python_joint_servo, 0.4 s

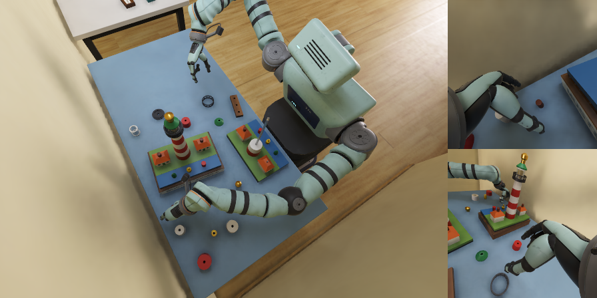R joints 88 126 -53 122 155 -60 26, 460 -301 200, -13 41 -90, 96 30 0, 40, tips 13 3 105, 13 75 106, 5 37 62. L joints 99 32 -49 53 72 -78 76, 796 75 49, 4 -26 -97, -99 -16 0, 60, tips 13 10 103, 13 -89 104, 5 -37 65. Torso joints 75. Base. Camera 712 222 819, -24 -31 -92, -85 52 5
right.servo_j([1.529, 2.193, -0.922, 2.132, 2.697, -1.054, 0.453])
right.gripper.move(0.040)
right.move_thumb(0.013, 0.003, 0.105)
right.move_index(0.013, 0.075, 0.106)
right.move_middle(0.005, 0.037, 0.062)
left.servo_j([1.723, 0.559, -0.858, 0.927, 1.263, -1.360, 1.324])
left.gripper.move(0.060)
left.move_thumb(0.013, 0.010, 0.103)
left.move_index(0.013, -0.089, 0.104)
left.move_middle(0.005, -0.037, 0.065)
torso.move(0.075)
base.move(0.000, 0.000, 0.000)

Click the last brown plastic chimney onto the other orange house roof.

right.move_middle(0.006, 0.037, 0.062)
left.servo_j([1.716, 0.548, -0.863, 0.923, 1.250, -1.347, 1.329])
left.gripper.move(0.042)
left.move_thumb(0.013, -0.005, 0.105)
left.move_index(0.013, -0.078, 0.106)
left.move_middle(0.005, -0.037, 0.063)
